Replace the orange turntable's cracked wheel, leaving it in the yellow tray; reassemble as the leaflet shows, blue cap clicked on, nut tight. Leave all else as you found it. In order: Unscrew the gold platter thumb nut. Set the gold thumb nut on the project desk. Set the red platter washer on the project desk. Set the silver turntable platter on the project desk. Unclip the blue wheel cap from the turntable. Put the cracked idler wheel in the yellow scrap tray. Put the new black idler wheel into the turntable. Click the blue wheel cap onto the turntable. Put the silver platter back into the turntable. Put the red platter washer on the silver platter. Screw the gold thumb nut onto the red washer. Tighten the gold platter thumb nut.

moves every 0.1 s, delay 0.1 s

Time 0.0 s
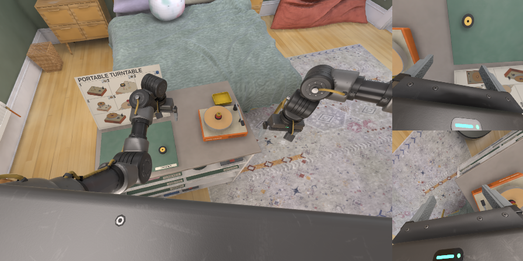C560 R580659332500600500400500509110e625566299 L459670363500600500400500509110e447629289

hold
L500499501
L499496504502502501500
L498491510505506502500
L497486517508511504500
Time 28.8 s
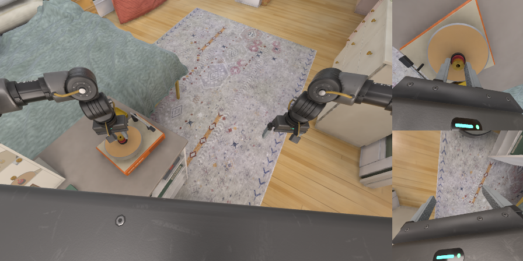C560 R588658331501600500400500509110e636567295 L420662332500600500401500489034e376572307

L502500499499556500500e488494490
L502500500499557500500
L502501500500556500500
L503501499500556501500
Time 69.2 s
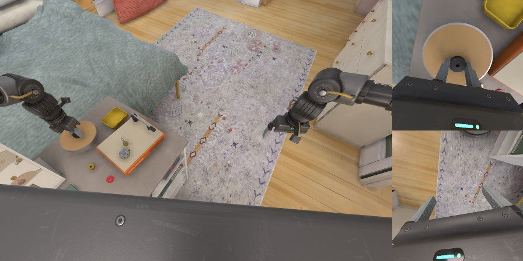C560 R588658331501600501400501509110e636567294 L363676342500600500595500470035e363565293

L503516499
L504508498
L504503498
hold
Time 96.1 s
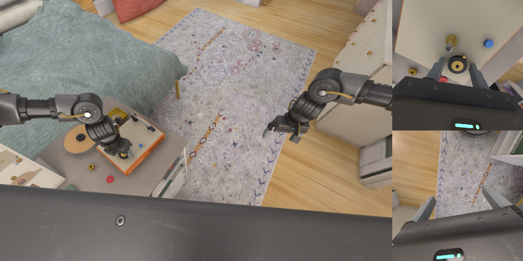C560 R588658331501600501400501509110e636567295 L422675319500600500595500470060e376576305

hold
L503499499
L503490499
L504480500499500500472
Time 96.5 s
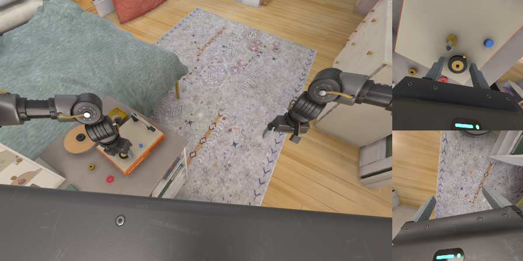C560 R588658331501600501400501509110e636567295 L422675319500600500595500470060e375576305

L508468503
L515460507e492476500
L524464513e502472510
L531476518e511472517
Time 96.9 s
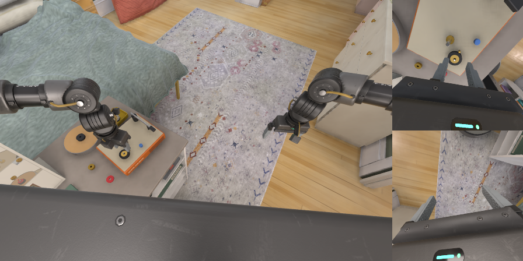C560 R588658331501600501400501509110e636567295 L426661321500600500595500470034e376569308

L531496519e514485515
L526514516e510501508
L517526510e503516499
L509530506
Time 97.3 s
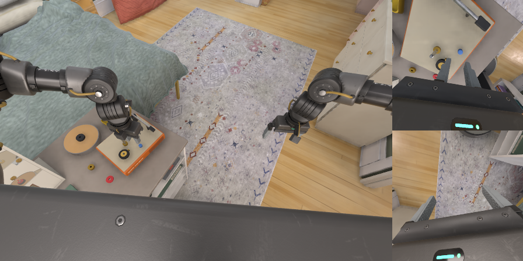C560 R588658331501600501400501509110e635566295 L436661328500600499595500470032e387563318

L504525502501500500500
L502516500
L503509499e483510486
L503505500
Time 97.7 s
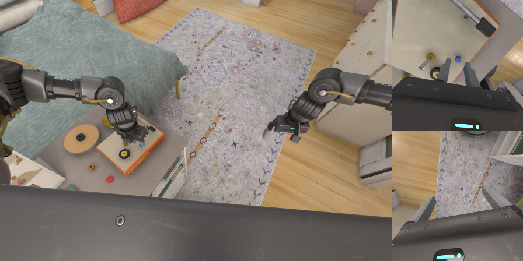C560 R588658331501600501400501509110e636566295 L438670329500600500595500470032e392570319

hold
L502501500
hold
hold
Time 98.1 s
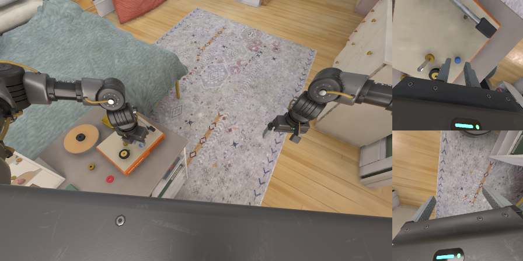C560 R588658331501600501400501509110e636566295 L438670329500600500595500470032e391572319

hold
L502507499
L502513500
L501514500
L501511500
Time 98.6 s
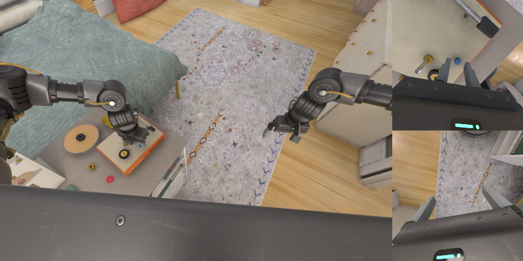C560 R588658331501600501400501509110e636566295 L438673329500600500595500470032e391573319

L502507499
hold
hold
L502501500499499500468
